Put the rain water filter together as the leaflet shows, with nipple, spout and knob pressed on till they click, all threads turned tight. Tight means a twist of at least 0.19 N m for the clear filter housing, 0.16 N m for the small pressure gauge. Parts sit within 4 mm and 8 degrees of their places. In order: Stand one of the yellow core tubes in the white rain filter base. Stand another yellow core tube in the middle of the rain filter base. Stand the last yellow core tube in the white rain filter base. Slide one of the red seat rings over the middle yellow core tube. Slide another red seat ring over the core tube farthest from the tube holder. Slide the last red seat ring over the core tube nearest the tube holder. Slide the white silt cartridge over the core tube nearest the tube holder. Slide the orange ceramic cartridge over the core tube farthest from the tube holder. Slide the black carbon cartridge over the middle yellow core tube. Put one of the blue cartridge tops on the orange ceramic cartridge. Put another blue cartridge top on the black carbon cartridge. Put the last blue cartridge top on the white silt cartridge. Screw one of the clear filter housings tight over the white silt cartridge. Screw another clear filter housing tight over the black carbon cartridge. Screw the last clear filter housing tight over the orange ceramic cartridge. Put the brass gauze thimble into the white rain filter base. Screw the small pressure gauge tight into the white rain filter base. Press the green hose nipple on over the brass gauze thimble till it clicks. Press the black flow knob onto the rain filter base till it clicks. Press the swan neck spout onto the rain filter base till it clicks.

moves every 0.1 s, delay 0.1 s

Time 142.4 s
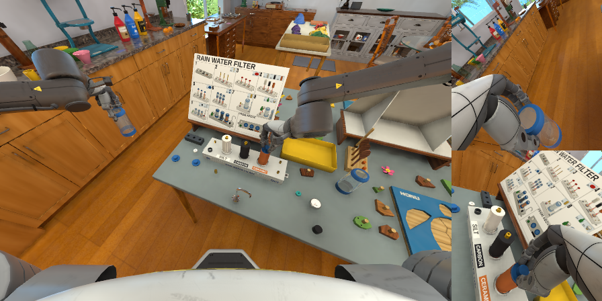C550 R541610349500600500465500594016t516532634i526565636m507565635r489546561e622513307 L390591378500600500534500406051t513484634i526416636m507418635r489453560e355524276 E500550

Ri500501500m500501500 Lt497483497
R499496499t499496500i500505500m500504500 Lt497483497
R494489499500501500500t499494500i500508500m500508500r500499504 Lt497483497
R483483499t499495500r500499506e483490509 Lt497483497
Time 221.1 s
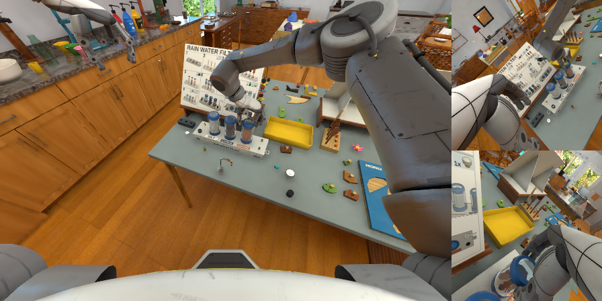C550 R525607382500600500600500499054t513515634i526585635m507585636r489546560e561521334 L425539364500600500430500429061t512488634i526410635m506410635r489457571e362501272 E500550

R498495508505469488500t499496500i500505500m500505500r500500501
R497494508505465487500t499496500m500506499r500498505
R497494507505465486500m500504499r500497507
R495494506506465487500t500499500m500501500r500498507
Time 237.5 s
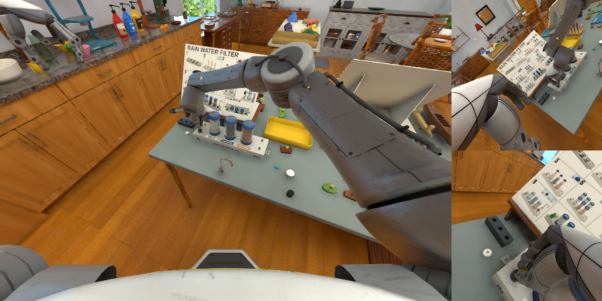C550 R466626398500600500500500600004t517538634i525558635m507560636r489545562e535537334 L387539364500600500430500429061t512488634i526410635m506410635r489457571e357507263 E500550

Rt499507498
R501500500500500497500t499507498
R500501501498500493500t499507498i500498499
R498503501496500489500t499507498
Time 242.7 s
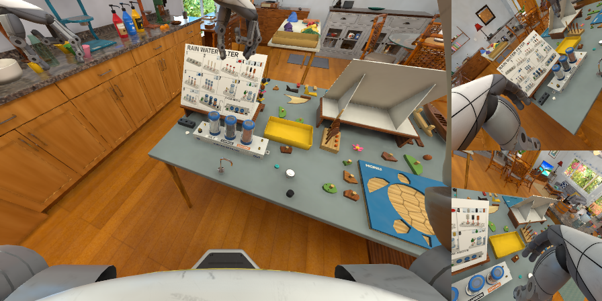C550 R509536374495600502598504519054t513516634i526585636m507586635r489543571e551480313 L387539364500600500430500429061t512488634i526410635m506410635r489457571e357507263 E500550

R551501471499523500500
R550508472499524500500
R547516473499524501500
R546523474499523500500
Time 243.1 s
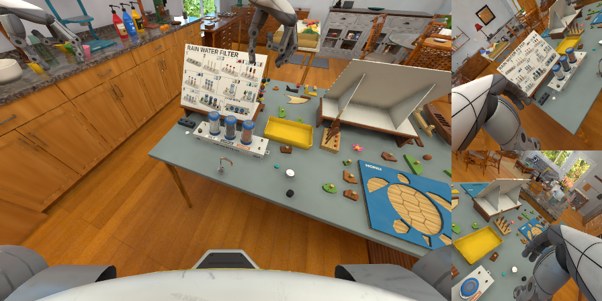C550 R529538362495600504599506484054t513516634i526585636m507586635r489543571e567474308 L387539365500600500430500429061t512488634i526410635m506410635r489457571e357507264 E500550

R543529475499523500500e532506497
R539534477499523500500
R536538479500522500500
R533542481500522501500e531520506
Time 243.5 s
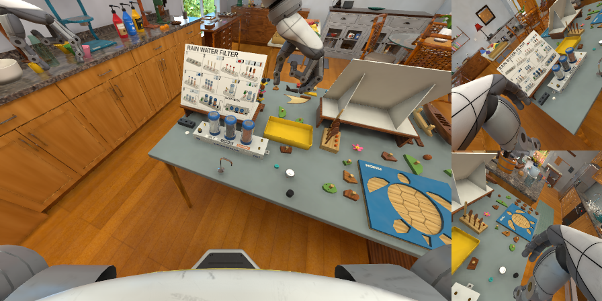C550 R546551353496600506588506453054t513516634i526585636m507586635r489543571e582475305 L387539365500600500430500429061t512488634i526410635m506410635r489457571e357507264 E500550

R529545483500521501500
R526547485500520500500
R522548486500520500500
R518550488500520501500e523532513
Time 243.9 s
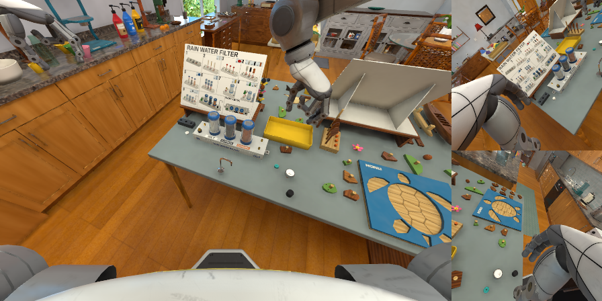C550 R557571346498600508569507428054t513516634i526585636m507586635r489543571e594483307 L387539365500600500430500429061t512488634i526410635m506410635r489457571e357507264 E500550

R515551490500519501500e523537515
R514553491500518501500e522542515
R512553493501518500500e517540514
R509553494501517500500e510535513
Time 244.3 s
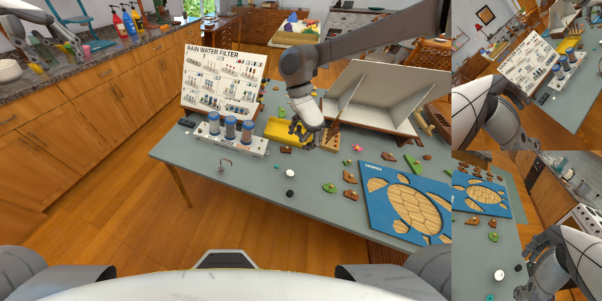C550 R564594342500600508546508412054t513516634i526585636m507586635r489543571e604498312 L387539365500600500430500429061t512488634i526410635m506410635r489457571e357507264 E500550

R506553496501516501500
R504552496501515501500
R504545496500511500500
R505536495500507501500
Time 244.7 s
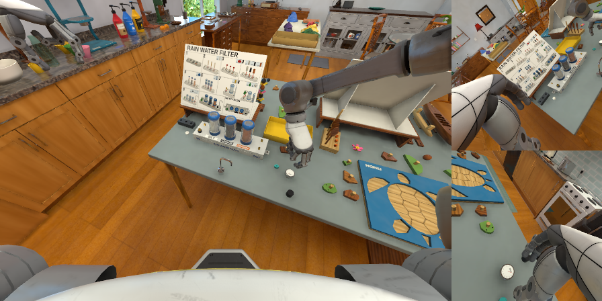C550 R566617341502600509524508403054t513516634i526585636m507586635r489543571e607513318 L387539364500600500430500429061t512488634i526410635m506410635r489457571e357507263 E500550

R504520497501503501500
hold
R501499498
hold
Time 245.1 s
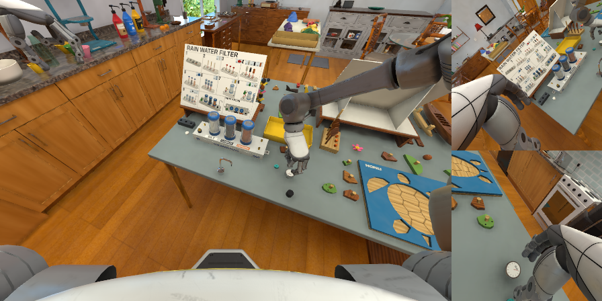C550 R567624340502600509520509402054t513516634i526585636m507586635r489543571e608519320 L387539364500600500430500429061t512488634i526410635m506410635r489457571e356507263 E500550

R501501499
R504510495
R507521491
R507527491e504521503
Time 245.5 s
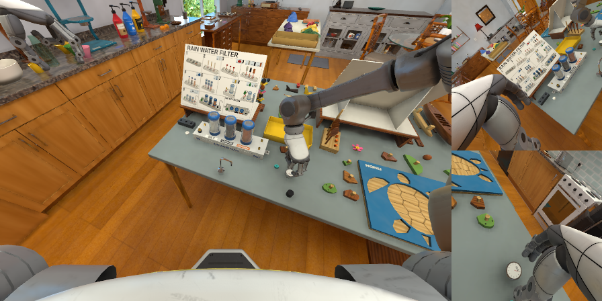C550 R568628339502600509520509402054t513516634i526585636m507586635r489543571e609520320 L387539365500600500430500429061t512488634i526410635m506410635r489457571e357507264 E500550

R505528494e506529503
R503523497e504525503
R501515499
R500507499
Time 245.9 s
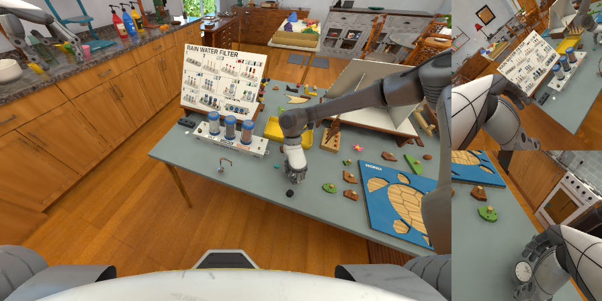C550 R569638337502600509520509402054t513516634i526585636m507586635r489543571e611530320 L387539365500600500430500429061t512488634i526410635m506410635r489457571e356507263 E500550

hold
hold
hold
R501500500t501503500i500498500m500498500
Rt501507500i500495500m500495500
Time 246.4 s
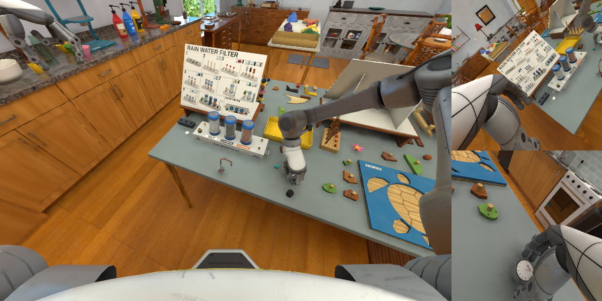C550 R569640337502600509520509402054t513516634i526585636m507586635r489543571e611531321 L387539364500600500430500429061t512488634i526410635m506410635r489457571e357507264 E500550

Ri500494500m500495500
Rt501505500i500494500m500495500
Rt501505500i500494500m500495500
Rt501505500i500494500m500495500
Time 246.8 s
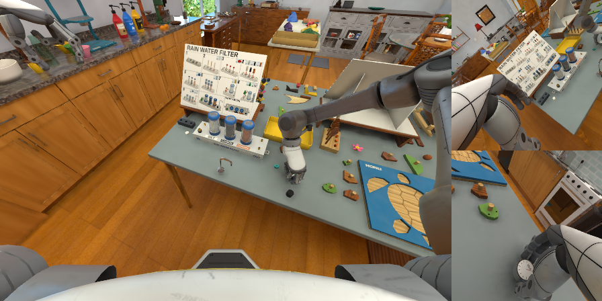C550 R569640337502600509520509402041t514522634i526579636m507580635r489543571e610531321 L387539364500600500430500429061t512488634i526410635m506410635r489457571e357507263 E500550

Rt501505500i500494500m500495500
Rt500500499i500499500m500495500
Rt500503499i499497499m500499499
R501498499500499500500t501511498i499495499m500498499r500500499
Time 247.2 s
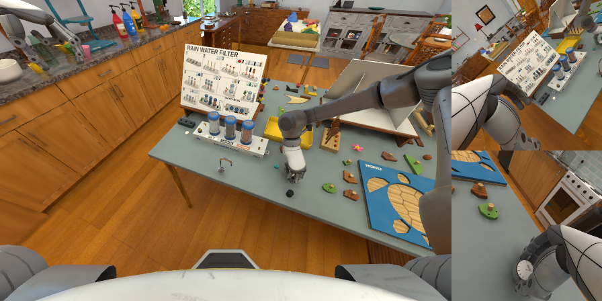C550 R569640337502600509520509402035t514524635i526575636m507575636r489543571e610531321 L387539364500600500430500429061t512488634i526410635m506410635r489457571e357507264 E500550

R502488499500495500500t502518497i499492498m500495498r500500497
R503477499500490500500t502520495i499490497m500492497
R504469499500480500500t501518495i499489497r500500497
R505465500500469500500t501518495r500500497
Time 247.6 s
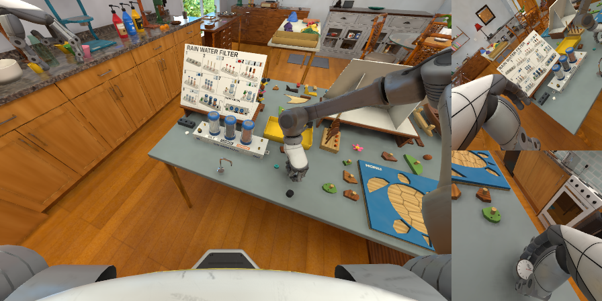C550 R570635337501600509527509404033t515526634i526575636m507575635r489543569e611528320 L387539364500600500430500429061t512488634i526410635m506410635r489457571e357507263 E500550

R506465501500464500500t501518496r500500497
R506467501500463499500t501518496r500501497e495472494
R506469500500463499500t501518496r500501497e494472493
R506470500499463499500t501518496r500501497e498473490
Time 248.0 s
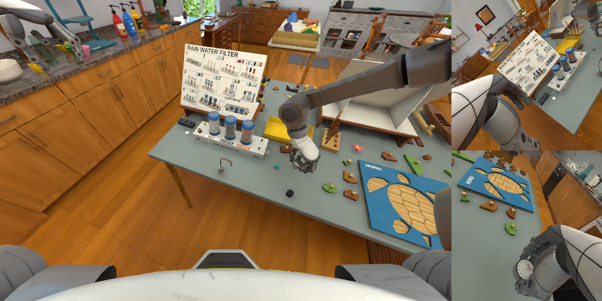C550 R572621338496599509570510429032t515526634i527574636m507575635r489544565e610516317 L387539364500600500430500429061t512488634i526410635m506410635r489457571e357507264 E500550

R506471500499463499500t501518496r500501497e503476487
R506471501500463499500t501518496e507477483
R506470501500464500500t501518496r500501499e510477479
R507469501500464500500t501518496r500502499e515478474
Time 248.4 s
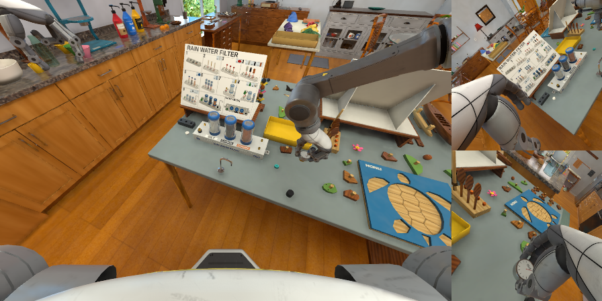C550 R574608338492600505597509477032t515526634i527574636m507575635r489545561e612504311 L387539365500600500430500429061t512488634i526410635m506410635r489457571e357507264 E500550

R508468501500464500500t501518496
R508468501500465500500t501518496
R510472501500470499500t501518496
R511478501501477499500t501518496
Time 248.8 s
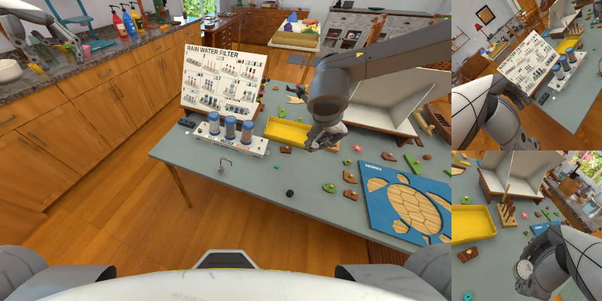C550 R577595339490600500595509530032t515526634i527574636m507575635r489547560e621496297 L387539365500600500430500429061t512488634i526410635m506410635r489457571e357507264 E500550

R508488501501487500500t501518496
Rt501518496
Rt501518496
Rt501518496
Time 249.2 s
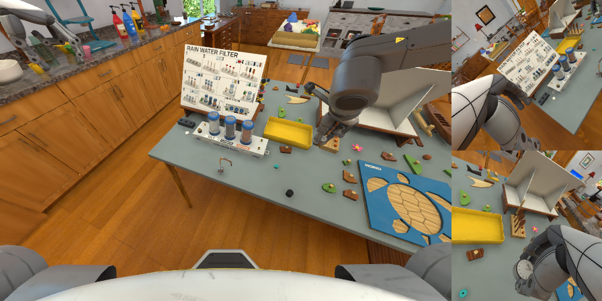C550 R579589340491600499586508550032t515526634i527574636m507575635r489547560e627496288 L387539365500600500430500429061t512488634i526410635m506410635r489457571e356507264 E500550

Rt501518496
Rt501518496
R501499498t502518496
Rt502518496
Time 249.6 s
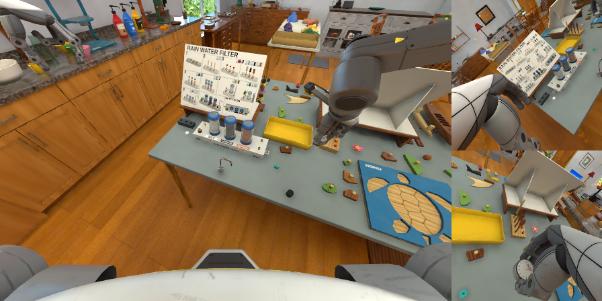C550 R579589340491600499586508550032t515526634i527574636m507575635r489547560e627496288 L387539365500600500430500429061t512488634i526410635m506410635r489457571e357507264 E500550

Rt502518496
Rt502518496
Rt502518496
Rt502518495
Rt502518495 B501502501
Rt502518496m500492498 B505508505
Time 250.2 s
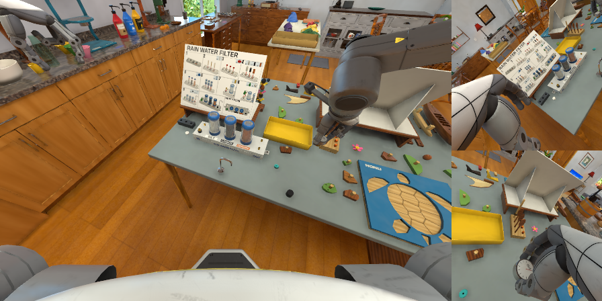C550 R579589340491600499586508550032t515526634i527575636m507575635r489547560e627496288 L387539365500600500430500429061t512488634i526410635m506410635r489457571e357507264 E500550

Rt501518496 B510516511
R497499500t501518496 B515524516
Rt502518495 B520532521
Rt502518495 B525540526
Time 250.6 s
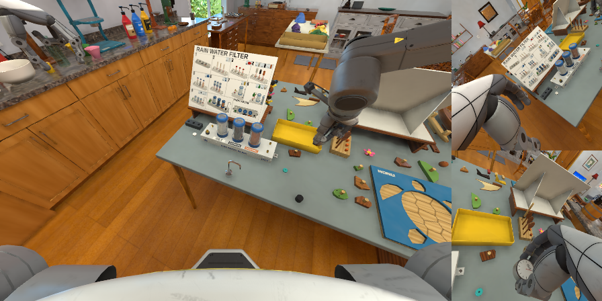C550 R579589340491600499586509550032t515526634i527574636m507575635r489547560e628496287 L387539365499600500430500429061t512488634i526410635m506410635r489457571e357507265 E500550

Rt502518495 B528546531
Rt502518496 B531551534
Rt502518496 B533555536
Rt502518496 B534558538
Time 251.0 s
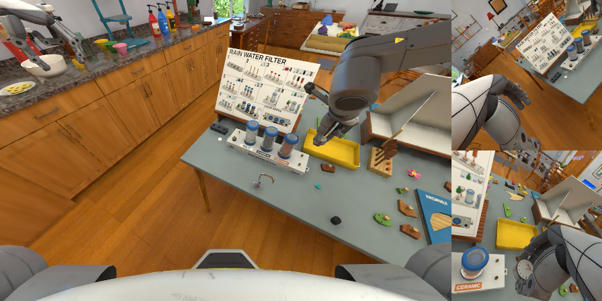C550 R579589340491600499586508550032t515526634i527575636m507575635r489547560e630496284 L387539365500600500430500429061t512488634i526410635m506410635r489457571e360507264 E500550

Rt502518496 B535559539
Rt502518495 B535559539
Rt502518495 B534558539
Rt502518495 B533556537
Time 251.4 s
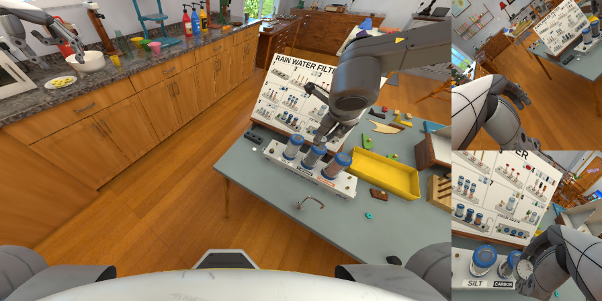C550 R579589339491600499586508550032t515526634i527575636m507575635r489547560e631496284 L387539365500600500430500429061t512488634i526410635m506410635r489457571e360507263 E500550

Rt502518496 B532552535
Rt502518496 B528547531
Rt502518496 B525541527
Rt502518496 B521534522
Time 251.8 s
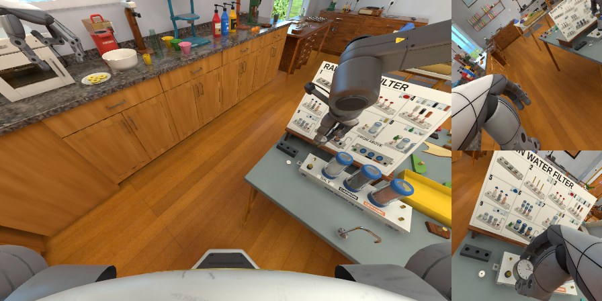C550 R580589339491600499586508550032t515526634i527574636m507575635r489547560e631496284 L387539364500600500430500429061t512488634i526410635m506410635r489457571e360507263 E500550

Rt502518496 B516526518
Rt502518495 B511518513
Rt502518495 B506510507
Rt502518495
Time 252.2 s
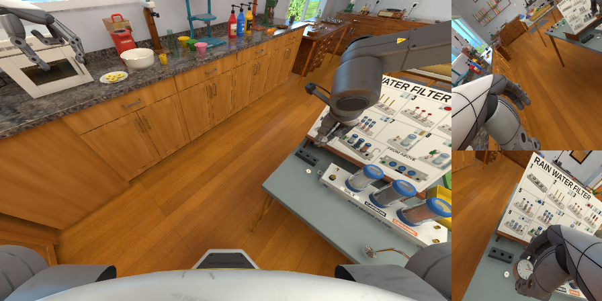C550 R580589339491600499586508550032t515526634i527575636m507575635r489547560e629496286 L387539364500600500430500429061t512488634i526410635m506410635r489457571e358507263 E500550

Rt502518496
Rt502518496
Rt502518496
Rt502518496
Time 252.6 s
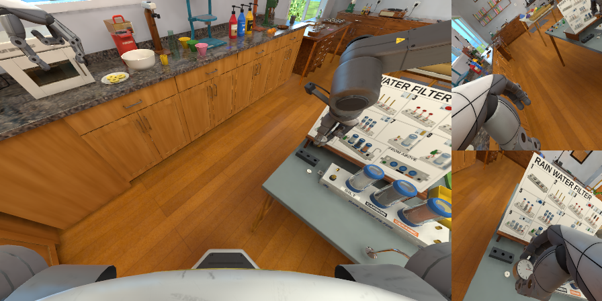C550 R579589340491600499586508550032t515526634i527574636m507575635r489547560e627496288 L387539365500600500430500429061t512488634i526410635m506410635r489457571e356507264 E500550

Rt502518496
Rt502518496
Rt502518495
Rt502518495
